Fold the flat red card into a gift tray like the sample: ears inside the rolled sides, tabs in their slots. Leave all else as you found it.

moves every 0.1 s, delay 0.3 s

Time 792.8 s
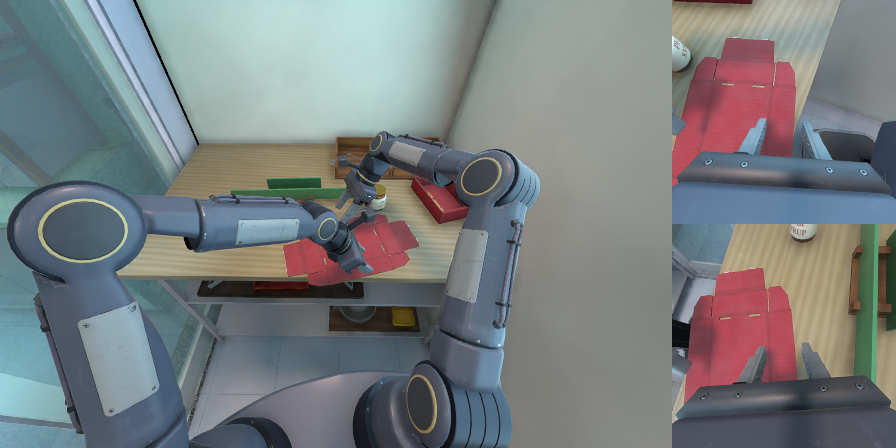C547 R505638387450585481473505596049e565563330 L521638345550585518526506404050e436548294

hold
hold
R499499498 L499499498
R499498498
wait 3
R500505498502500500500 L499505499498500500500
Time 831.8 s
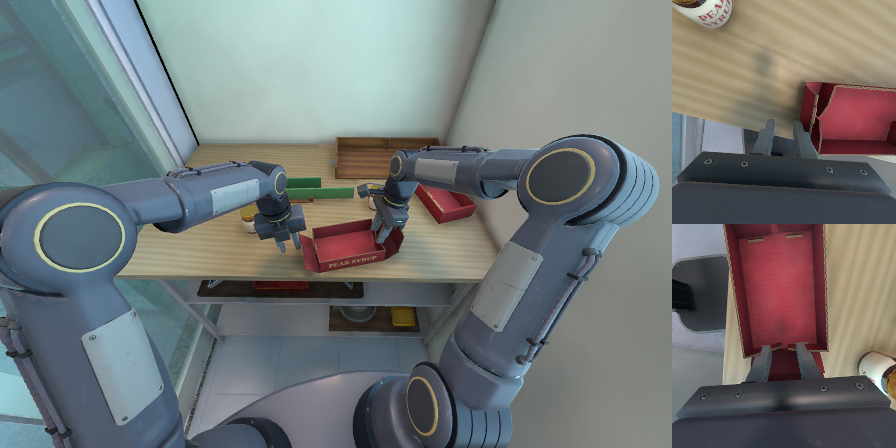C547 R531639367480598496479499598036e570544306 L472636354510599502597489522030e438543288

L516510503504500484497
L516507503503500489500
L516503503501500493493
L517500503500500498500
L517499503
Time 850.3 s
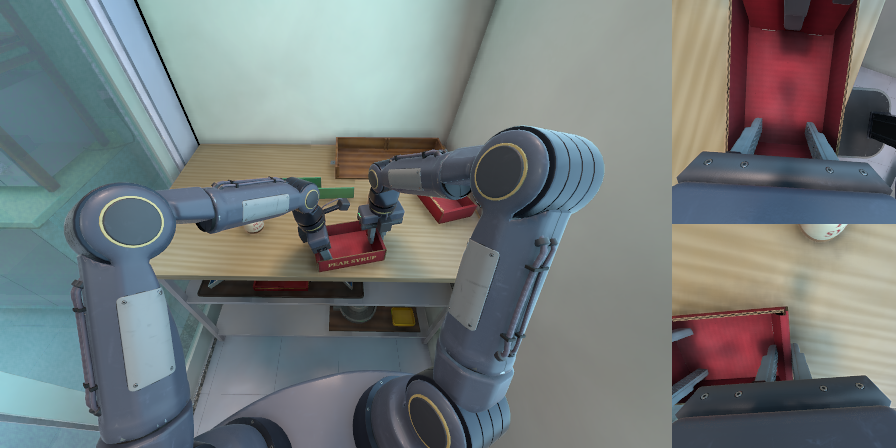C547 R531645368499600500598500521019e555541308 L496648360524597505521500402061e436557304

R503501500498500505500
R502501500497500512500
R502501500497500511504
R501501500499500504504
R501501500501500494500
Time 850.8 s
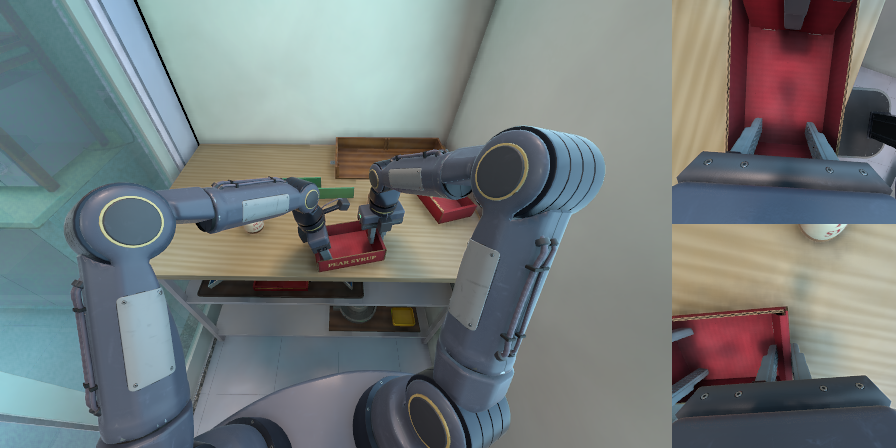C547 R531645368497600500598503521017e556541308 L496648360524597505521500402061e436557304

R501502500503500487500
R501502500503500488500
R501502500502500494504
hold
hold
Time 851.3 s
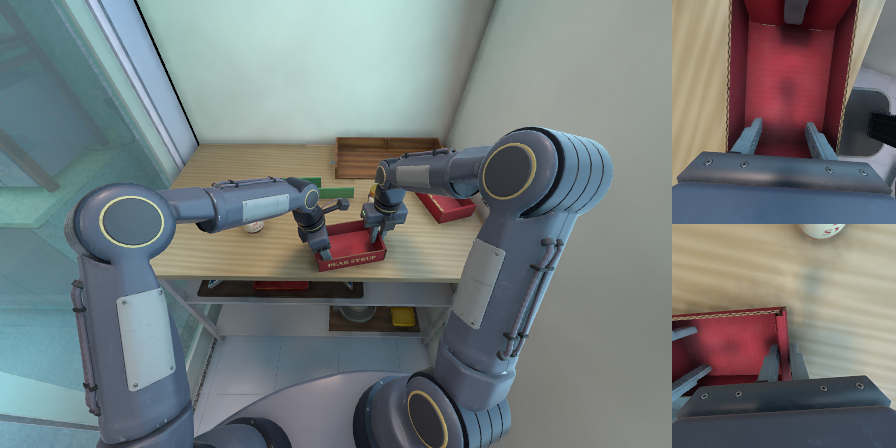C547 R531645368495600499598505521014e557542309 L496649360524597505521500402061e436557304

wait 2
R502501500501500498512
R503500500501500497515
R505499501502500493500
R508499501503500487519
R509499501504500484500
R508499501504499484515
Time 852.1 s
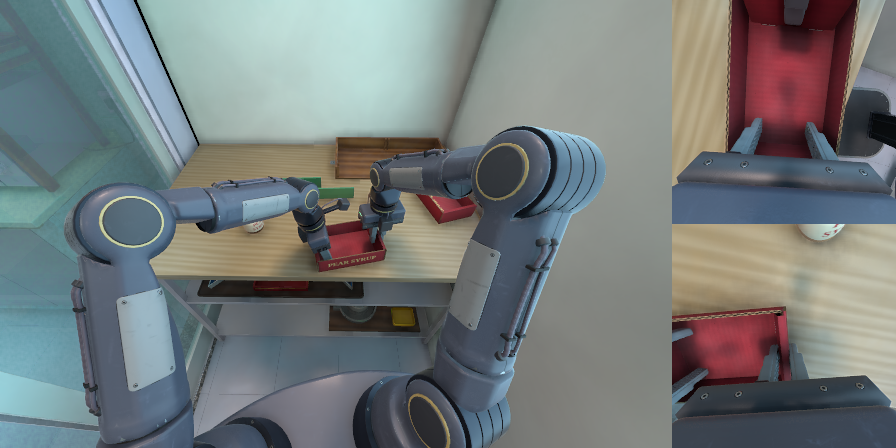C547 R531644368500600500598501521015e555541308 L496648360524597505521500402061e436557304

R507500501504497486500
R503502501503493488515
R499500501502483492500
R496496502501474496500
R496491503501467498500
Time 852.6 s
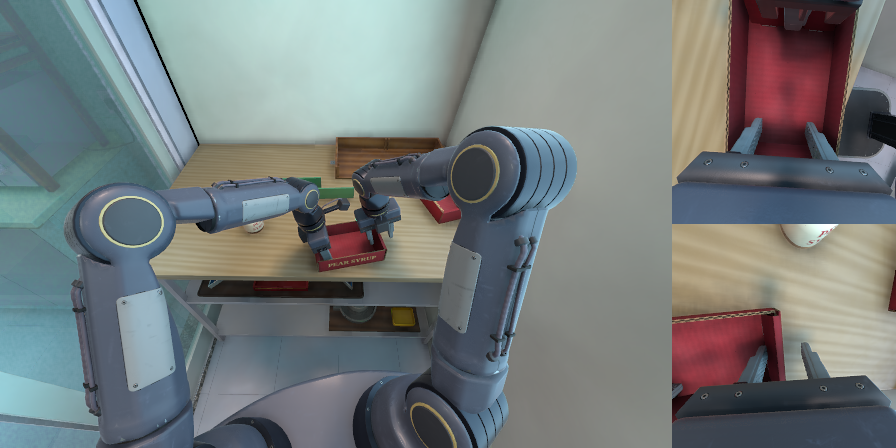C547 R535644369524597506594475523055e548540308 L496648360524597505521500402061e436557304

R497490503502464497500
R495490501505463495500
R493490499507463494500
R493492498506464496500
R495494497505467498500
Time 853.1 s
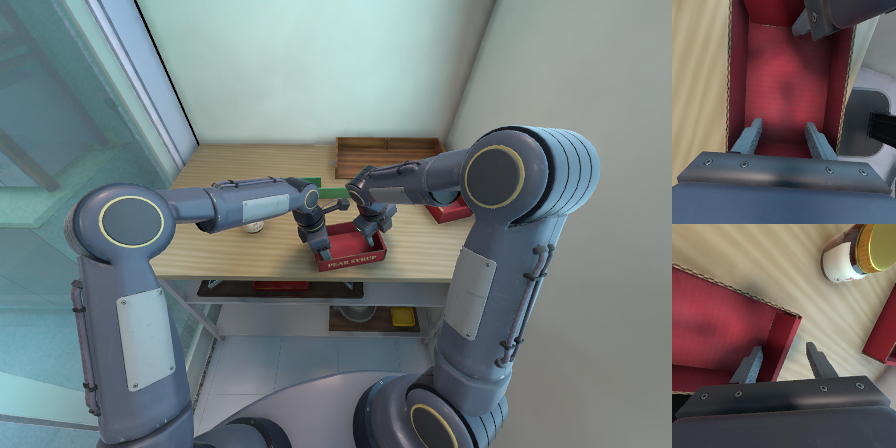C547 R533641370524594522569467565062e550538304 L496648360524597505521500402061e436557304

R497498497503471499500
R497501497501475499500
R499506497500483500500
R501510497500489500500
R503512498500493499500
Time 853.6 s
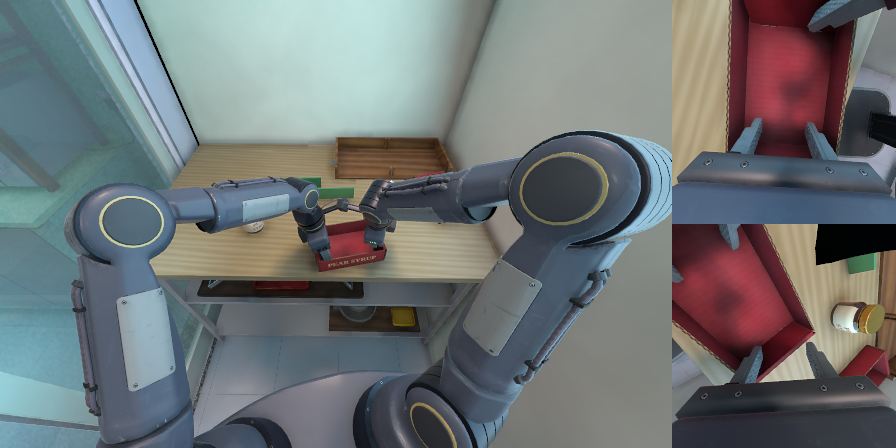C547 R530639369509590542520457588062e558535296 L496648360524597505521500402061e436557304

R504514498499493499500
R504519498499494498500
R504522498499495496500
R505523498498495495500
R506524498497495495500
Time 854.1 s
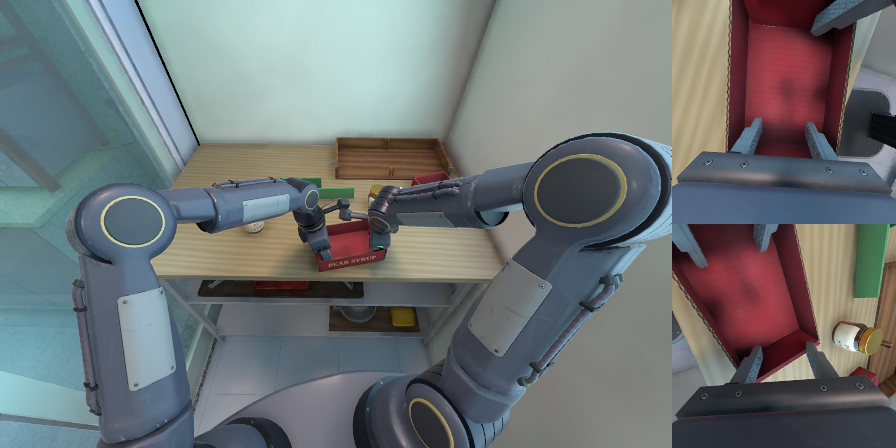C547 R529640369500590544504456590062e561536295 L496649361525597505521500402061e436557305

hold
hold
hold
R505517499496497495500
R505510500497497493500
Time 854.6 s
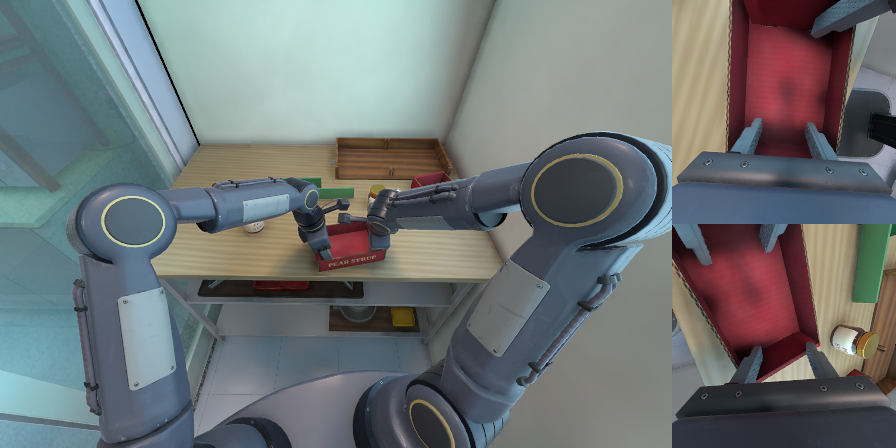C547 R528640369501589546500454589063e560535296 L496649361525597505521500402061e436557305

R505505501498497492500
R506501501499496492500
R507500501499496493500
R508501501499498494500
R509502501
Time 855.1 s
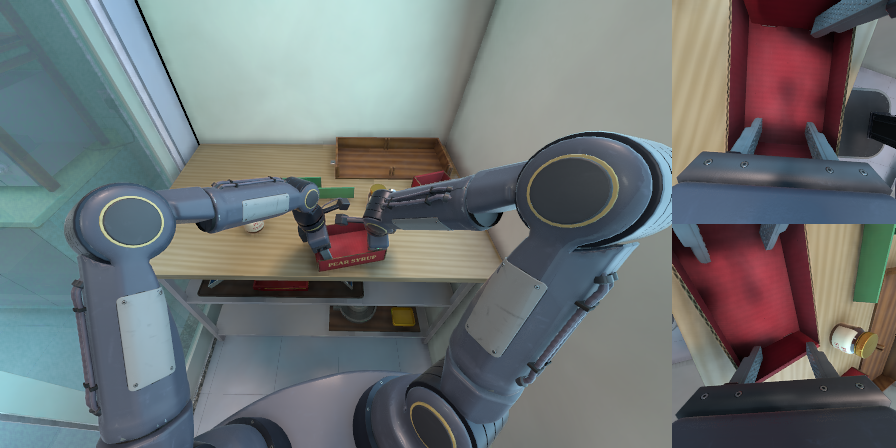C547 R528640369505588547497453588063e559535295 L496648361525597505521500402061e436557304

hold
hold
hold
R511501501500501498500 L500510498
R512499501 L500512498
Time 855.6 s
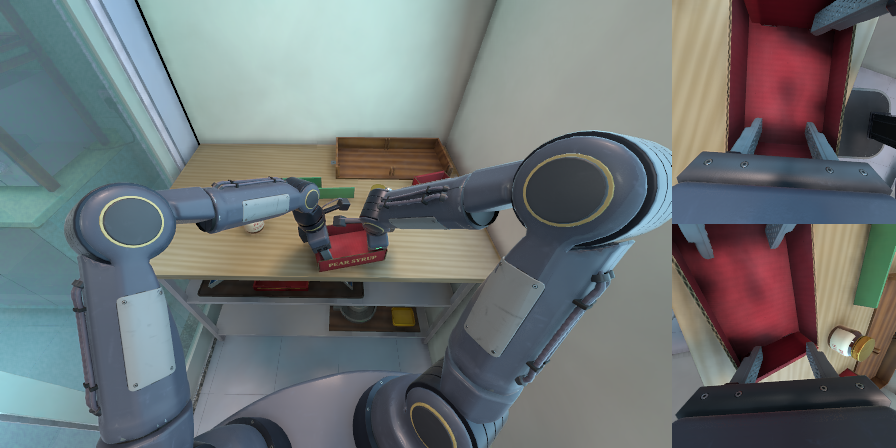C547 R528640369507588546492454589062e559535295 L496648360525597505521500402061e436557304

R515499502500501498500
R517500503500501498500
hold
hold
R515503502
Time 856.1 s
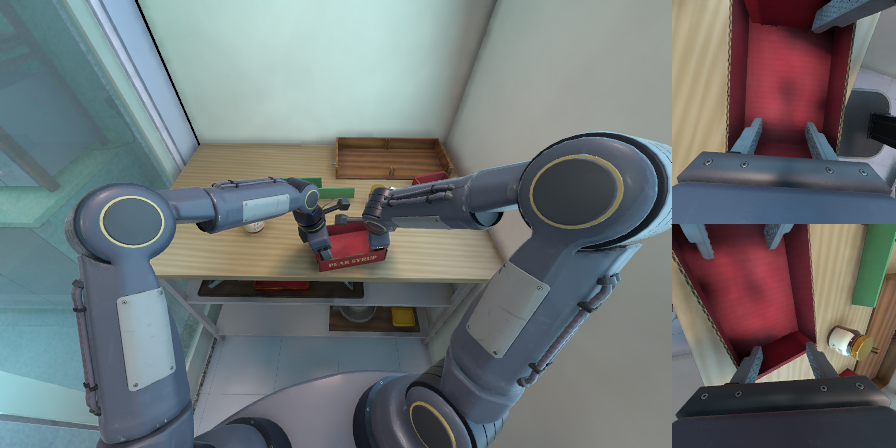C547 R529639369505589546493454589063e560535295 L497648361525597505521500402061e437557304

R515504502500501496500
hold
hold
R509502504501501495513 L499513498
R504500507502501495500 L499514498
R502503507505500496500
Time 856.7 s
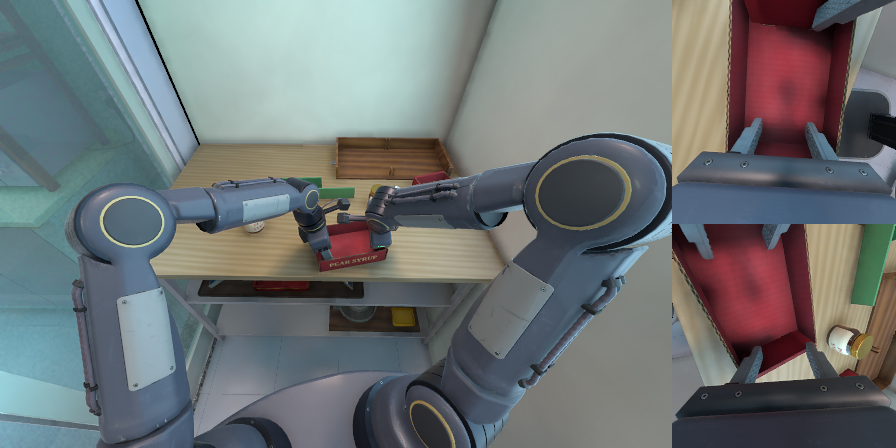C547 R529639369504589546494454589062e561535294 L497649361525597505521500402061e437557305

R501507506507500497500
R501509503506500498500
R503508503
R509505503502500498500
R515502504
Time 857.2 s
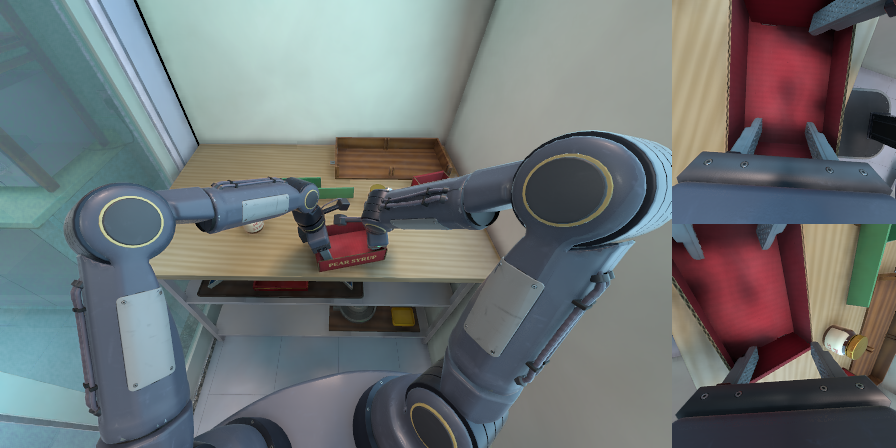C547 R528639371506586551493450586075e558535296 L496649361525597505521500402061e436557304

R520501504501501497500
R523501505
R523503504500502495500
R523504504
hold
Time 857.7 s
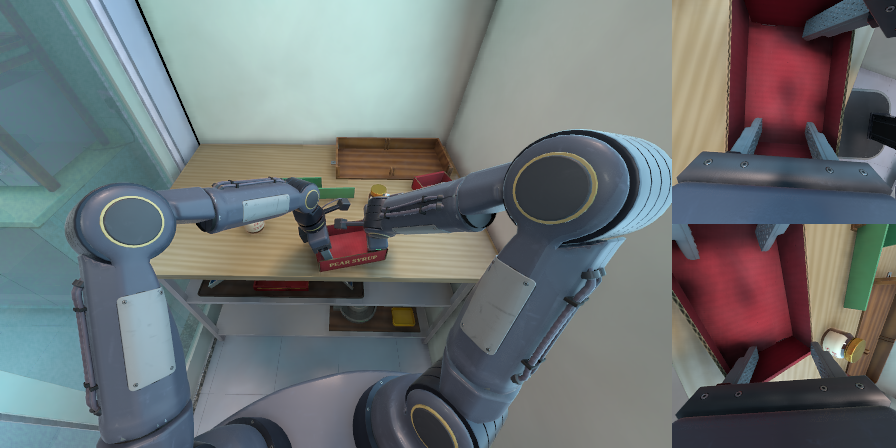C547 R528641372504584554492447584075e557535296 L497649361525597505521500402061e437557305

hold
hold
hold
R515503503501502494500
R509502502501504495500
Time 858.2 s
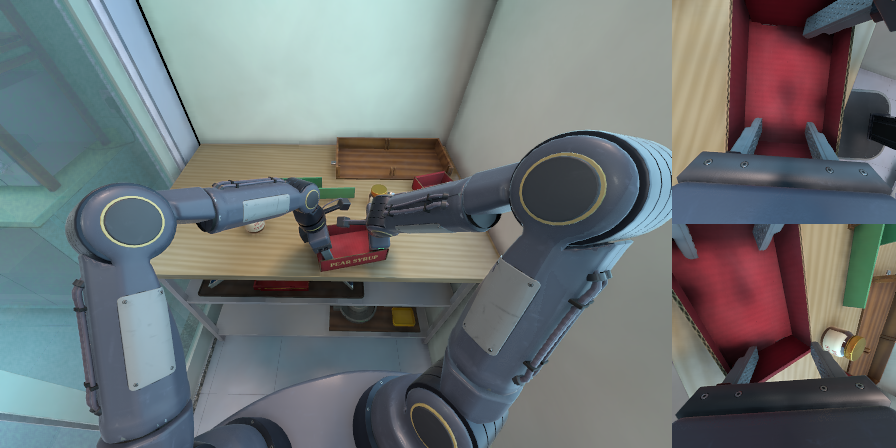C547 R529640372503585553494447585075e559535296 L497648361526596506521500402061e437557305

R507501502500510496500
R506500502500517498495
R508500502499523501500
R509501502498527504482
R511503502494532506500
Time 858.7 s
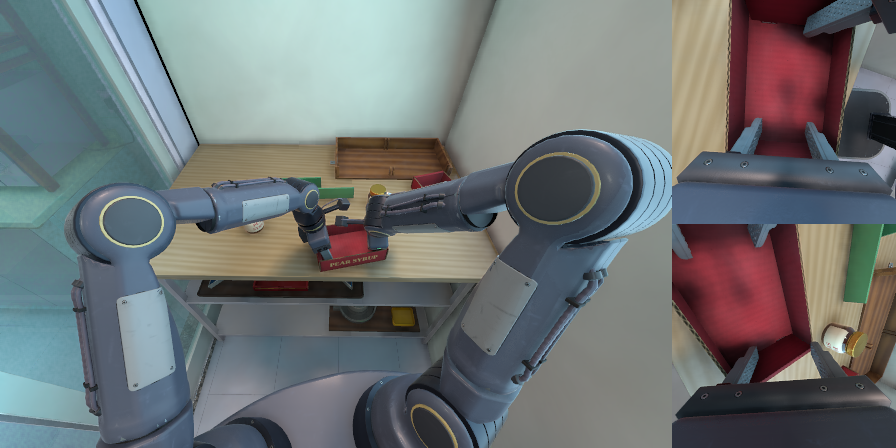C547 R529640372507585553499447585075e557535296 L496648361525597505521500402061e436557304

R512506500491535508475
R512510496490536509500
R511514492490537507487
R512518489491539505500
R510522483491538503495
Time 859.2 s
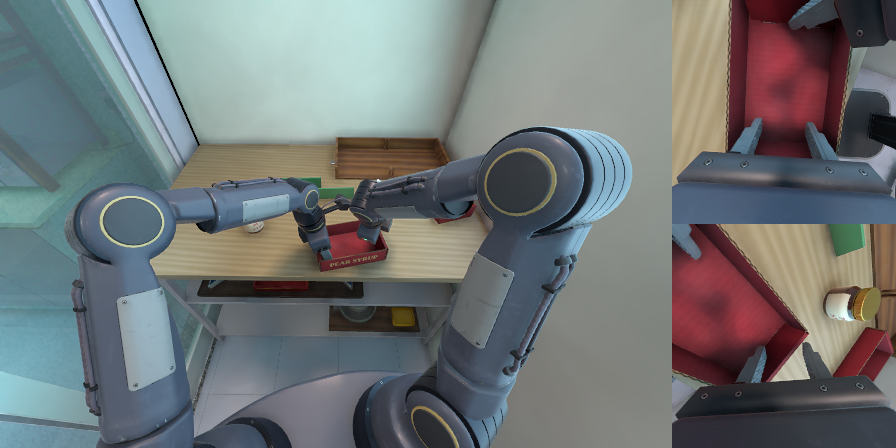C547 R532640373521590539545456578046e552537301 L496649361525597505521500402061e436557305

R510524481492536502500
R502513491496530501500
R500508494498522500500
R498504497499514500500
R498502497500507500500
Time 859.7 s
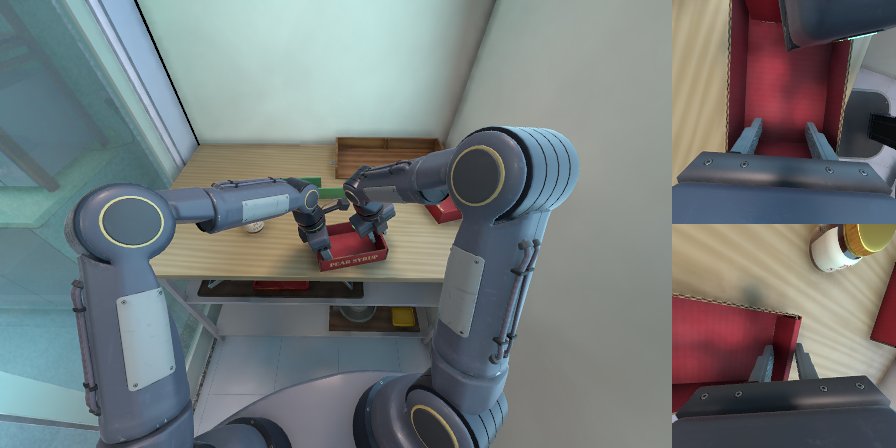C547 R533644370528595515585468541029e546540307 L496648361525597505521500402061e436557304

hold
R499501498
R500501499499501500497
R499501499499501500496
R499501499500500500509
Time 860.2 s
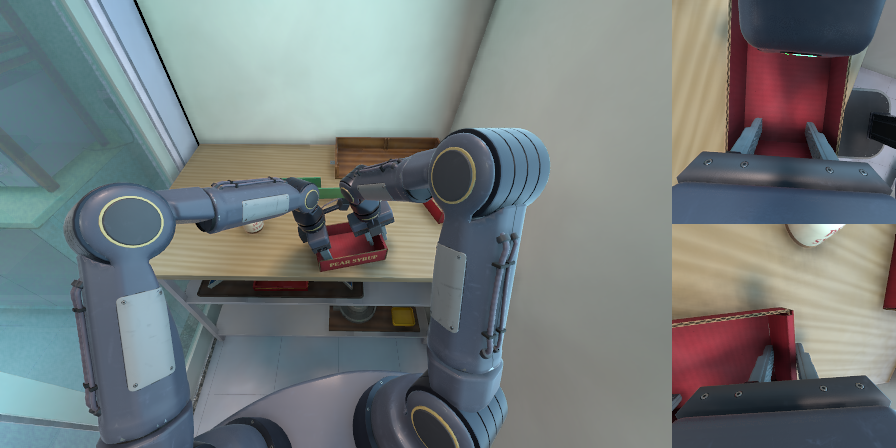C547 R533646369531595508593469521030e543541310 L496648360525597505521500402061e436557304

hold
R499501499500500500490
R499501499500500500504
R499501499500500500504
hold
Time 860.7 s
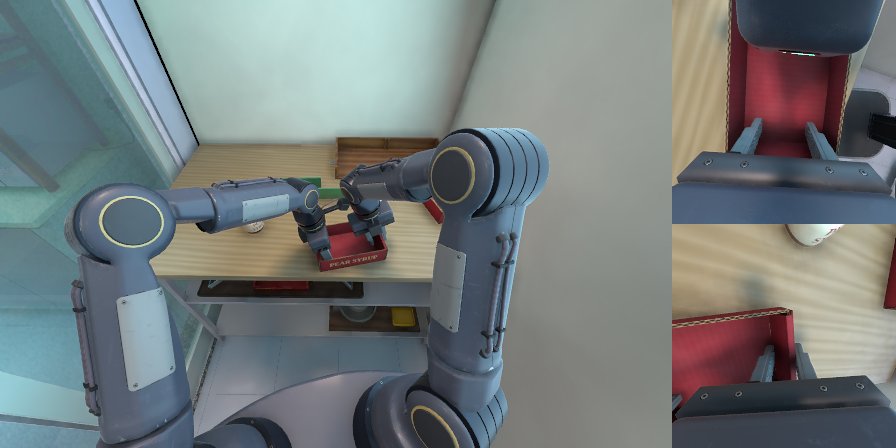C547 R533646369530595507593469521028e543542310 L496649361525597505521500402061e436557304

R496502498500500499495
R497501499500500500495
hold
R495502498500500501495
R495502498500500500495
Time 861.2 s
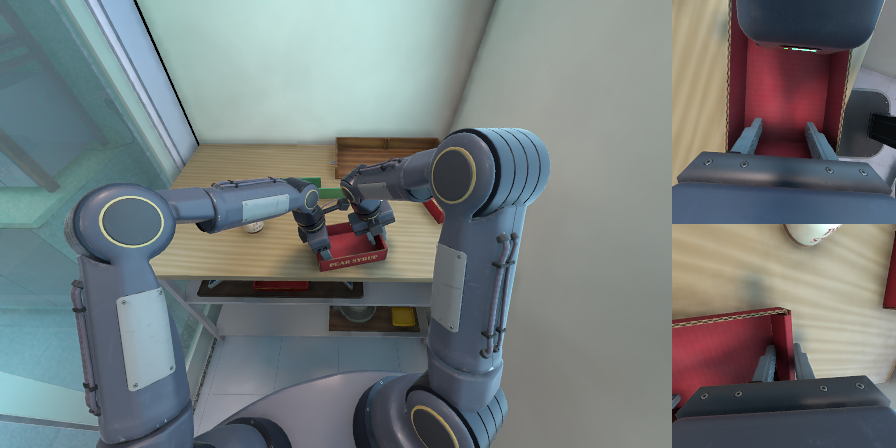C547 R533646369531595507593469521024e543542310 L496649361525597505521500402061e436557304

hold
hold
hold
R495502498500500499495
hold
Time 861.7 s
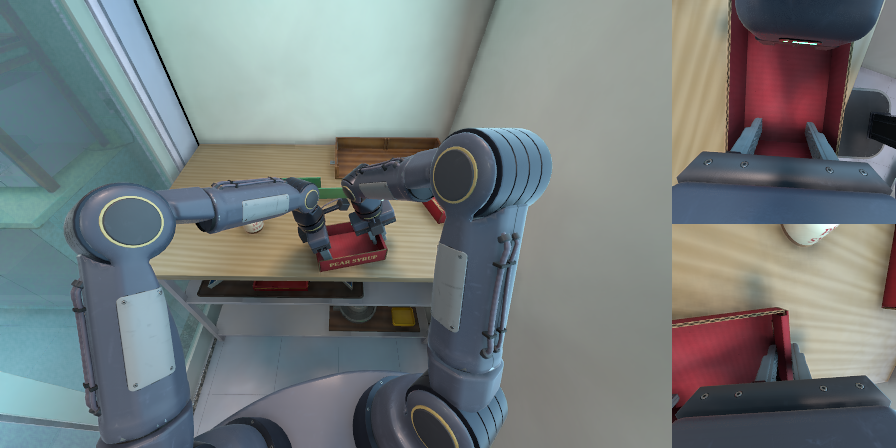C547 R534645369530595506593469520018e543541310 L496649360524597505521500402061e436557304

hold
R495501498
R495501499500499503500
R496501499499499509500
R496501499497500513504
R496501499497500515500
R496501499497500514504
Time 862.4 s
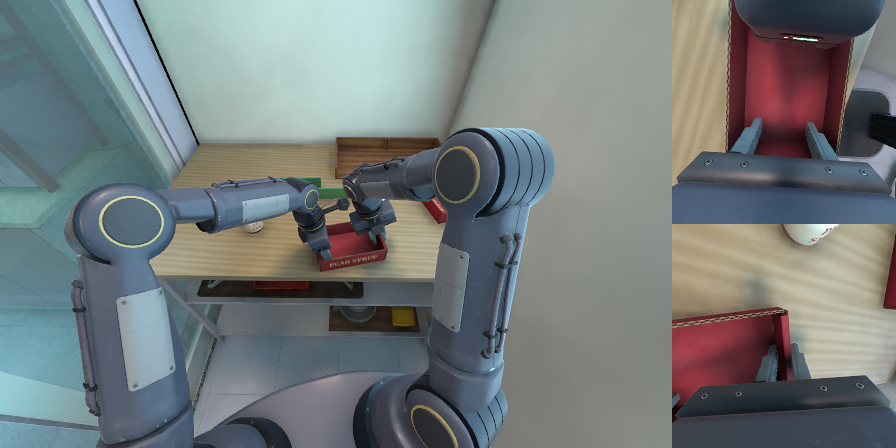C547 R534645369528596506594472521017e544541310 L496649360524597505521500402061e436557304

R497501499497500513500
R497501499498500509504
R497502499499500504504
hold
hold
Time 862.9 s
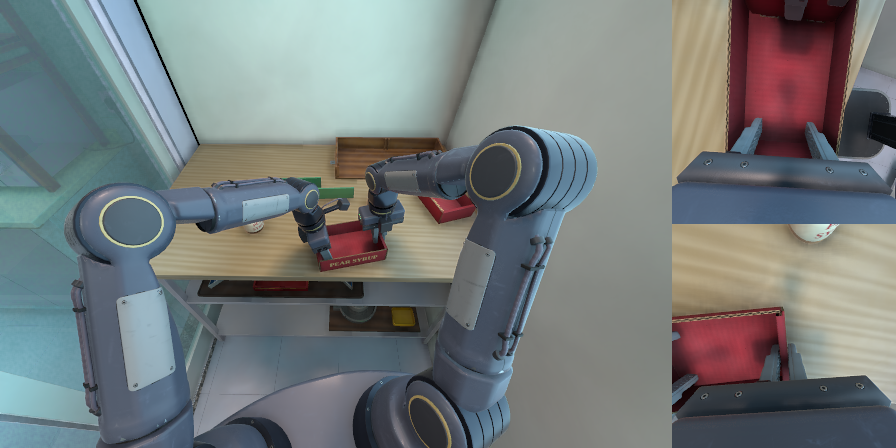C547 R533645369504600501598496522010e554541309 L496648361525597505521500402061e436557304

R499503499501500494504
R500504499503500486500
R501505500504500481500
R501506500505499478504
R502507500505499477504
